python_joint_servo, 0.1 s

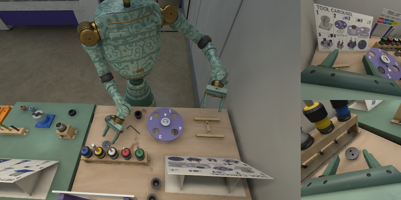R joints 5 -2 -7 88 -31 -85 -78, 453 -337 45, 41 -72 -56, -87 -50 -1, 72. L joints 35 50 -37 87 -93 36 -54, 595 266 228, 69 -61 -40, -66 -75 1, 75. Torso joints 423. Base. Camera 921 -215 971, -56 20 -81, 38 93 -3
right.servo_j([0.094, -0.035, -0.130, 1.531, -0.541, -1.477, -1.356])
right.gripper.move(0.072)
left.servo_j([0.603, 0.867, -0.639, 1.515, -1.615, 0.629, -0.940])
left.gripper.move(0.075)
torso.move(0.423)
base.move(0.000, 0.000, 0.000)

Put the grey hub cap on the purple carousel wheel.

right.servo_j([0.106, -0.026, -0.117, 1.521, -0.531, -1.472, -1.361])
